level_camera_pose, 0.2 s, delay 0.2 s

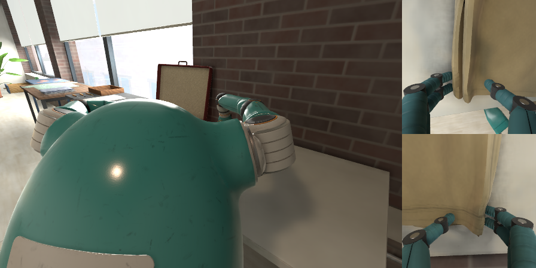R 153 442 1015, 19 96 19, -73 0 69, 50, tips 0 -34 145, 12 33 147, -12 33 146. L -129 442 742, 18 98 -9, 70 -20 -69, 53, tips 0 36 145, 12 -35 147, -12 -34 147. Base. Camera 552, 0 38 92, 100 0 0
R538610504519596519427500569050t500500500i500500500m500500500 L468611436518598491570480431053t500500500i500500500m500500500 B500500500

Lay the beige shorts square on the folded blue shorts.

R536608506519597518427502569051t500499500i500501500 L465607438518598491570481431054m500499500
